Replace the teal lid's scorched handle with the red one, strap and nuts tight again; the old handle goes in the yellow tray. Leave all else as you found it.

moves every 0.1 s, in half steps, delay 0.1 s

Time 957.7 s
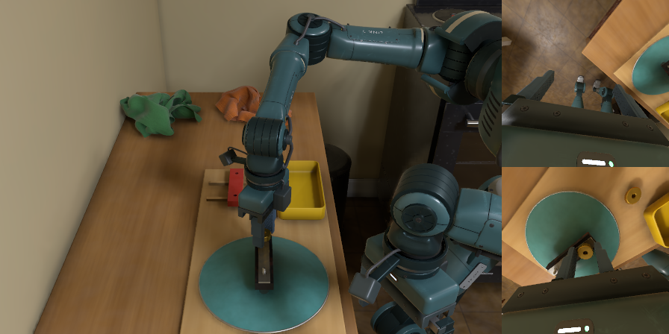C534 R506666437500600501556499583033e528597506 L545641361500600500456500590110e615595334

R500500500497624501500e501488498
R500500500497624501500
R500500500500624500500
R500500500500624500500
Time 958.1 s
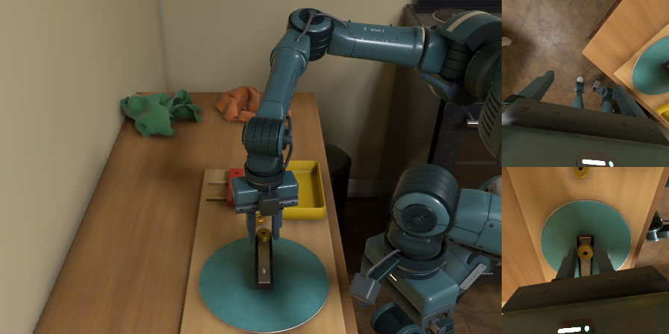C534 R506666437500600500600500509033e528595506 L546641361500600500456500590110e615595334

R499500502500624500500
R500500500498624499500
R500500500498624499500e502484497
R500500500500624500500
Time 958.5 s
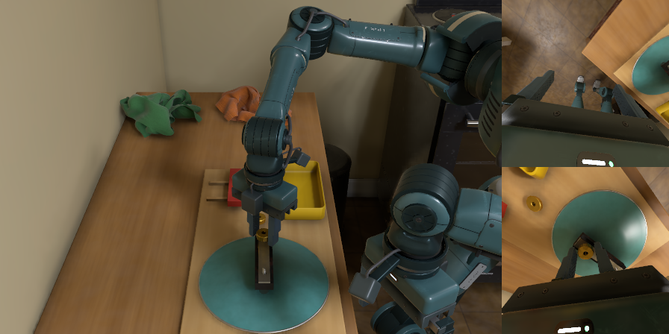C534 R506666437500600500570500429033e528594506 L545641361500600500456500590110e615595334

R500498500500626500500
R500500500500624500500
R499500502500622500500
R500500500500624500500
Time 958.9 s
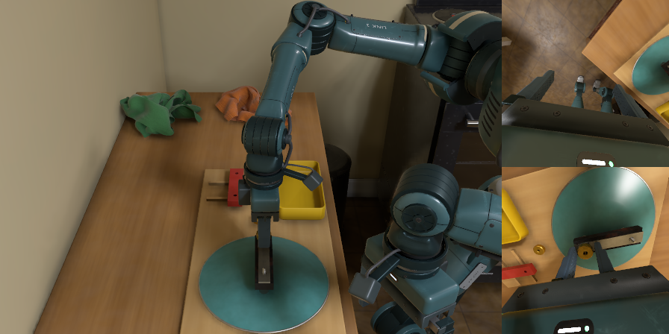C534 R506666437501600500489500401033e529591505 L545641361500600500456500590110e615595334

R500500500499624502500
R500500500499624502500
R500500500500618500487e504482490
R500500500500576500500
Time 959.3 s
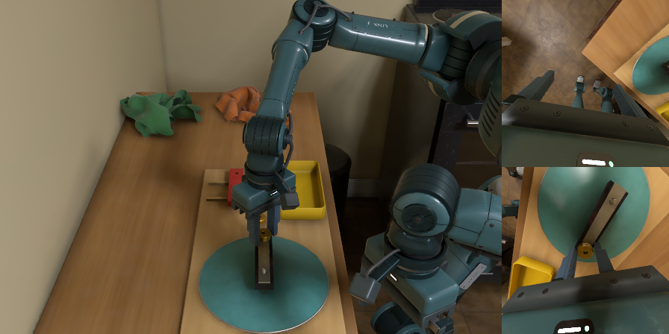C534 R506666437499600500417499445033e529589504 L545641361500600500456500590110e615595334

R498498499500530500500
R500500500
R500500500500492500500
R500500500500450500494
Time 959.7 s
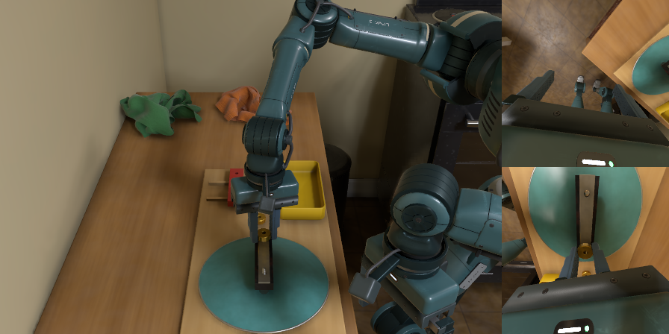C534 R506666437500600500403500476025e530587503 L545641361500600500456500590110e615595334

R500500500500406500500
R500500500500382500500
R500500500500376500500
R500500500503374499500
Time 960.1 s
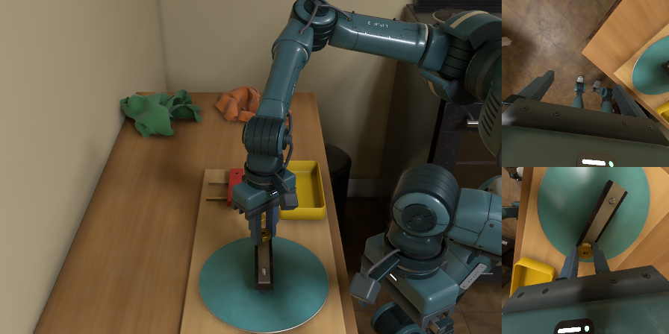C534 R506666437500600500430500429025e529590504 L545641361500600500456500590110e615595334

R500500500502376501500
R502500501500376500500e499504502
R502500501501374498500
R502500501502376501500
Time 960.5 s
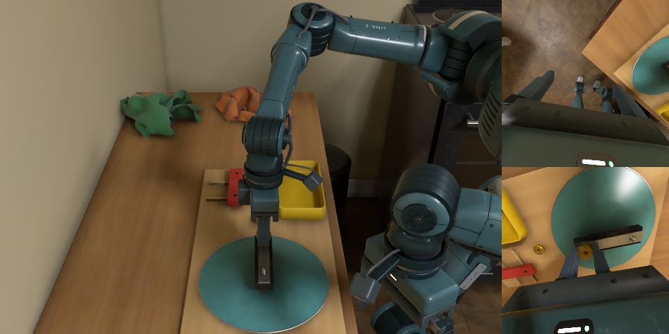C534 R506666437500600499511499401025e529592505 L545641361500600500456500590110e615595334

R502500501502378501500
R502500501502376501500
R500500500503376499500
R500500500503376499500
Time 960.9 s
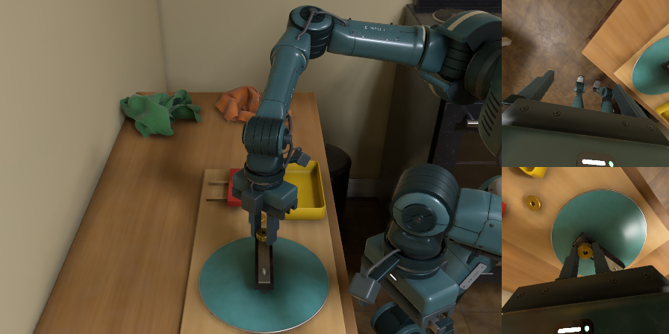C534 R506666437500600499584500446025e528594506 L545641361500600500456500590110e615595334

R500500500502374501500e500502500
R500500500500376500500
R500500500500376500500
R500500500500376500500
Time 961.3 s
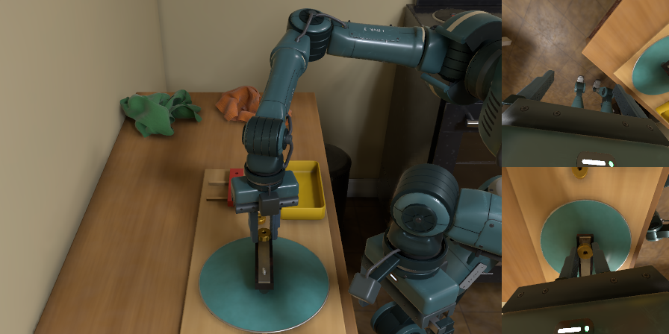C534 R506666437500600500595500531025e528596506 L546641361500600500456500590110e615595334

R500500500502376501500
R500500500502374501500
R498500499500376500500e500500500
R498500499500376500500
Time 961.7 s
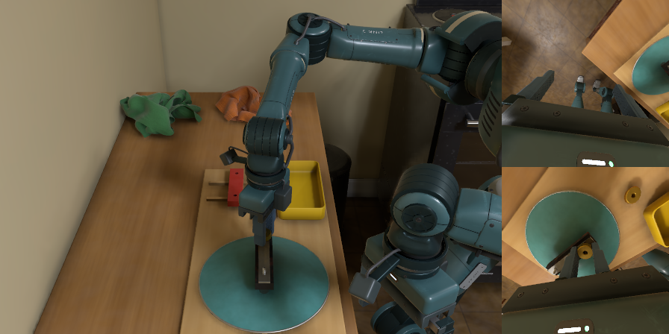C534 R506665437500600500536500593025e528598507 L545641361500600500456500590110e615595334

R498500499502376501500
R500500500502376501500
R500500500502384501500
R500496500500424500500
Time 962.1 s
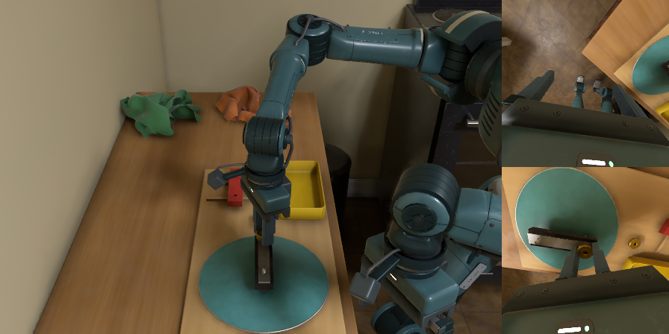C534 R506665437500600500452500588025e528598507 L545641361500600500456500590110e615595334

R500490500500470500500
R500482500
R501480498
R500486500
